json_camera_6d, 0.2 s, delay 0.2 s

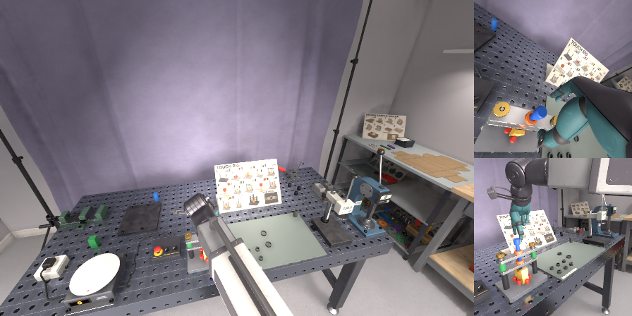R -135 286 837, 0 89 47, 13 -46 88, 68, tips 15 6 122, 24 90 123, 7 89 123, -8 31 78, -18 32 70. Base. Camera 1720, 0 -88 -47
{"arm": {"position": [-0.135, 0.286, 0.837], "rotation": [-0.991, -0.057, 0.118, 0.131, -0.462, 0.877], "gripper": 0.068, "thumb": [0.015, 0.006, 0.122], "index": [0.024, 0.090, 0.123], "middle": [0.007, 0.089, 0.123], "ring": [-0.008, 0.031, 0.078], "little": [-0.018, 0.032, 0.070]}, "base": [0.000, 0.000, 0.000]}

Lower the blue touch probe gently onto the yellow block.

{"arm": {"position": [-0.087, 0.263, 0.828], "rotation": [-0.991, -0.057, 0.119, 0.131, -0.462, 0.877], "gripper": 0.070, "thumb": [0.015, 0.005, 0.122], "index": [0.024, 0.090, 0.123], "middle": [0.007, 0.090, 0.123], "ring": [-0.008, 0.031, 0.078], "little": [-0.018, 0.033, 0.071]}, "base": [0.000, 0.000, 0.000]}
